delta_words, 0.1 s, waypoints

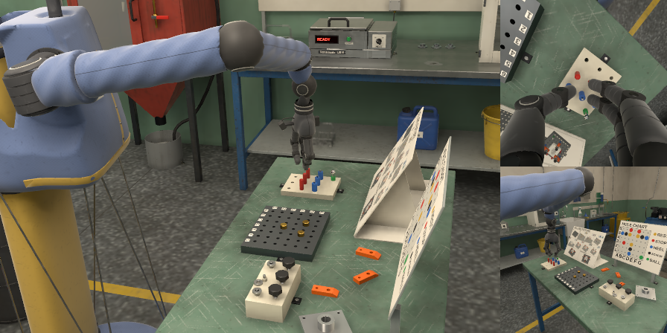R 126 827 1827, -2 100 8, -22 -9 97, 19, tips 0 -24 176, 15 17 178, -15 18 178. Base. Camera 945, -3 42 91, 100 6 0

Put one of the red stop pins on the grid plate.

R right 9 away 30 cw 1 close 7t500506499i500498499m500498499 B500501500
